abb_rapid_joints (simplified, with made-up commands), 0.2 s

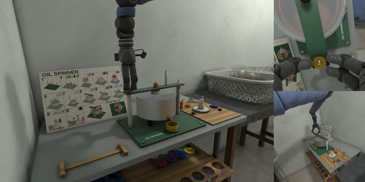R joints 105 11 -118 88 -66 16 23, 818 35 191, 0 0 -100, -79 61 0, 28, tips 0 -26 158, 15 24 160, -15 24 160. Torso joints 748. Base. Camera 348 505 353, 65 -72 -25, -75 -66 -4
MoveAbsJ [105.4,11.5,-117.7,87.8,-66.0,15.9,23.4], v10, fine, tool0;
g_MoveTo 27.6;
Set_thumb [0.0,-25.8,158.4];
Set_index [15.2,24.4,160.1];
Set_middle [-15.2,24.2,159.7];
Set_torso [748.1];
Set_base [0.0,0.0,0.0];

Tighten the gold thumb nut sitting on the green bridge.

MoveAbsJ [107.9,10.3,-121.7,88.4,-62.1,18.2,-0.3], v80, fine, tool0;
g_MoveTo 28.0;
Set_thumb [0.0,-25.6,158.5];
Set_index [15.2,24.1,160.0];
Set_middle [-15.2,23.6,159.6];
